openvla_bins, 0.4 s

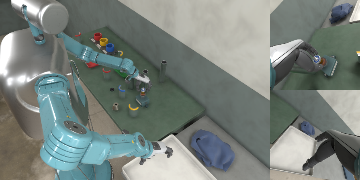R 83 284 898, -2 70 72, 93 -24 26, 96, tips 15 -12 123, 21 106 124, 4 106 125. L 53 -3 1400, -1 70 72, -99 7 -8, 42, tips 15 -18 125, 23 -75 126, 6 -76 125. Base. Camera 1974, 2 -70 -72

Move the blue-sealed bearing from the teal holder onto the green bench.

128 128 128 128 128 128 255 128 128 128 128 128 128 128 128 128 128 127 126 130 137 120 62 128 122 128 128 134 128 128 133 128 128 128 128
